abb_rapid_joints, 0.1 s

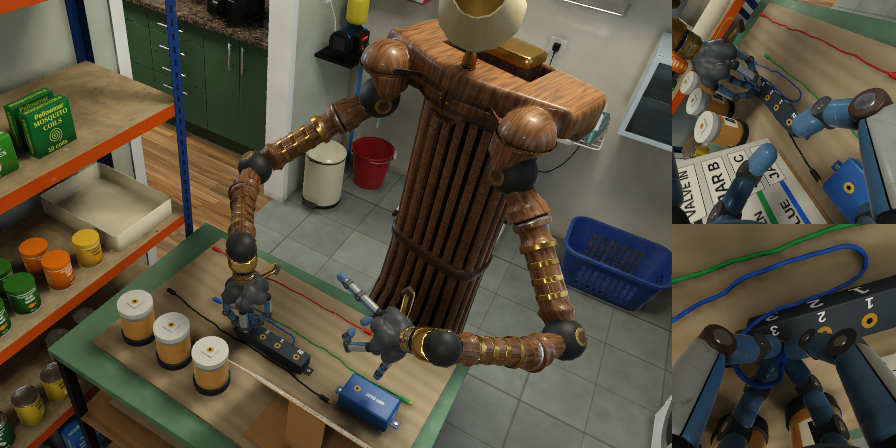R joints 36 57 -81 93 61 -94 9, 693 -98 77, -1 10 -99, 72 69 6, 12, tips 0 -17 176, 14 0 175, 0 14 174, -17 0 175. L joints 75 52 -80 112 105 -81 35, 581 194 254, 0 -83 -55, -100 -2 4, 27, tips 0 24 163, 146 0 157, 0 -23 163, -146 0 158. Torso joints 440. Base. Camera 1339 731 1364, -58 -50 -65, -71 69 11
T_ROB_R: MoveAbsJ [36.0,56.9,-81.4,93.1,61.1,-94.4,8.6], vmax, fine, tool0;
T_ROB_R: g_MoveTo 11.5;
T_ROB_R: Set_thumb [0.0,-17.5,175.9];
T_ROB_R: Set_index [14.1,-0.1,174.7];
T_ROB_R: Set_middle [-0.2,13.7,174.5];
T_ROB_R: Set_ring [-16.8,0.1,175.5];
T_ROB_L: MoveAbsJ [75.2,51.7,-79.8,111.9,104.9,-81.5,34.8], vmax, fine, tool0;
T_ROB_L: g_MoveTo 27.5;
T_ROB_L: Set_thumb [0.0,23.8,162.6];
T_ROB_L: Set_index [146.2,0.2,157.4];
T_ROB_L: Set_middle [0.3,-23.2,162.6];
T_ROB_L: Set_ring [-146.0,0.0,157.6];
Set_torso [440.1];
Set_base [0.0,0.0,0.0];

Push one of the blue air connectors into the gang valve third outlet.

T_ROB_R: g_MoveTo 14.4;
T_ROB_R: Set_thumb [0.0,-19.5,174.9];
T_ROB_R: Set_index [16.1,-0.1,173.7];
T_ROB_R: Set_middle [-0.2,15.7,173.5];
T_ROB_R: Set_ring [-18.8,0.1,174.5];
T_ROB_L: MoveAbsJ [74.8,51.9,-79.8,112.0,104.7,-81.5,34.6], vmax, fine, tool0;
T_ROB_L: g_MoveTo 27.6;
T_ROB_L: Set_thumb [0.0,24.5,162.6];
T_ROB_L: Set_index [147.0,0.2,156.5];
T_ROB_L: Set_middle [0.4,-23.6,162.5];
T_ROB_L: Set_ring [-145.9,0.0,158.2];
Set_base [0.1,0.2,0.0];
